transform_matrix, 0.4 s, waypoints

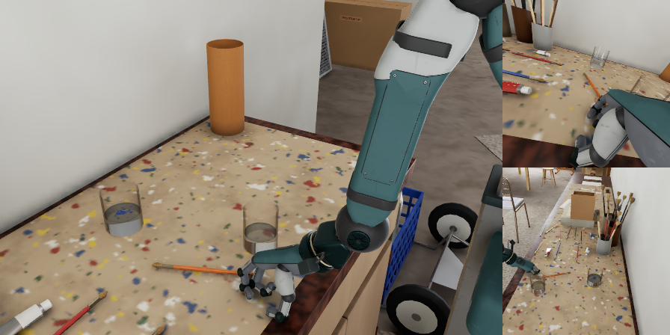R 185 -403 -5, 41 -11 -91, -29 -96 -2, 23, tips 17 20 106, 17 72 106, 6 44 74. Camera 670 -112 589, -74 -46 -50, -53 85 0
matrix: 0.866 -0.291 0.407 0.185 -0.271 -0.957 -0.105 -0.403 0.420 -0.019 -0.908 -0.005; gripper: 0.023; thumb: 0.017 0.020 0.106; index: 0.017 0.072 0.106; middle: 0.006 0.044 0.074

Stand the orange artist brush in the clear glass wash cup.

matrix: 0.864 -0.293 0.410 0.186 -0.277 -0.956 -0.101 -0.414 0.422 -0.027 -0.906 0.015; gripper: 0.024; thumb: 0.017 0.020 0.107; index: 0.016 0.075 0.109; middle: 0.006 0.044 0.075
